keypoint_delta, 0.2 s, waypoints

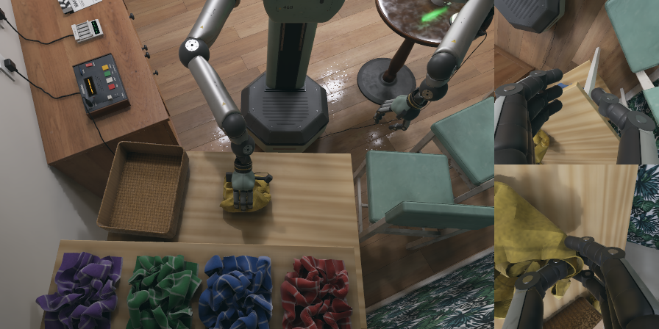R -41 1153 313, -1 77 -64, -2 -64 -77, 0, tips 0 -11 146, 23 -5 144, 0 7 149, -23 -5 145. L 480 1107 614, -25 97 6, 72 23 -65, 36, tips 0 28 145, 23 -26 146, 0 -26 147, -23 -26 146. Base. Camera 2008, -2 93 38, 100 3 0

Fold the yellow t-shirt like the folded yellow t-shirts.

R500535485500497496500503504t500513494i500500500m500488495r500500500 L499500500504500498498498503t500501500i500500500m500500500r500501500 B500500500
